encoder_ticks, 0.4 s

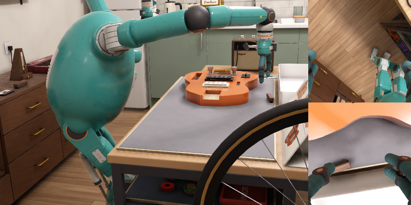R joints 115 64 -93 62 109 -85 -37, 627 -327 953, 1 2 -100, 54 84 3, 77, tips 0 -47 146, 12 46 147, -12 46 147. L joints 74 139 -48 122 -54 84 -57, 289 452 1056, 0 0 -100, 35 -94 0, 126, tips 0 75 145, 12 -74 147, -12 -74 147. Torso joints 421. Base. Camera -38 -1761 1324, 15 95 -29, 99 -17 -4
3360,2781,990,2752,3283,1082,1633,77,0,-47,146,12,46,147,-12,46,147,2892,3628,1502,3439,1437,3009,1395,126,0,75,145,12,-74,147,-12,-74,147,421,0,0,2048

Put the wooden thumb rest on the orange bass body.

3300,2804,1000,2676,3274,1093,1321,77,0,-48,146,12,47,147,-12,46,147,2893,3629,1501,3439,1437,3009,1394,126,0,75,145,12,-74,147,-12,-74,147,420,0,0,2048
